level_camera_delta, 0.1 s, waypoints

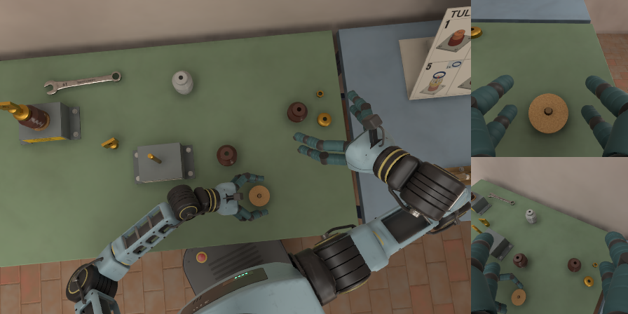R 175 704 158, -52 61 60, 79 7 62, 112, tips 19 -66 131, 19 66 131, -19 66 131, -19 -66 131. L 60 1050 33, 84 53 9, 11 0 -99, 73, tips 19 45 131, 19 -45 131, -19 -45 131, -19 45 131. Base. Camera 1127, 0 99 13, 100 0 0

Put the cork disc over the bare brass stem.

R500500500500500500500 L510520500500500500499t500500500i500500500m500500500r500500500 B500500500
